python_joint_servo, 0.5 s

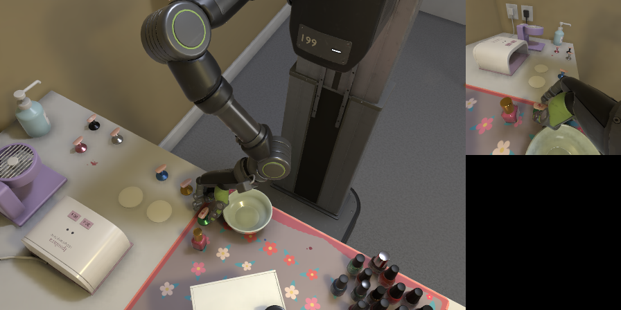R joints 92 11 38 108 59 83 42, 398 -101 38, 57 2 -82, -12 -99 -11, 17, tips 17 27 113, 18 72 113, 7 50 71, -12 46 63, -26 44 58. Torso joints 821. Camera 754 191 876, -50 -31 -81, -52 85 0
arm.servo_j([1.607, 0.187, 0.656, 1.888, 1.023, 1.452, 0.732])
arm.gripper.move(0.017)
arm.move_thumb(0.017, 0.027, 0.113)
arm.move_index(0.018, 0.072, 0.113)
arm.move_middle(0.007, 0.050, 0.071)
arm.move_ring(-0.012, 0.046, 0.063)
arm.move_little(-0.026, 0.044, 0.058)
torso.move(0.821)

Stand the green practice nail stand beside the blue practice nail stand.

arm.servo_j([1.593, 0.180, 0.653, 1.860, 1.018, 1.439, 0.723])
arm.gripper.move(0.012)
arm.move_thumb(0.016, 0.032, 0.113)
arm.move_index(0.019, 0.066, 0.113)
arm.move_middle(0.007, 0.050, 0.070)
arm.move_little(-0.026, 0.044, 0.057)
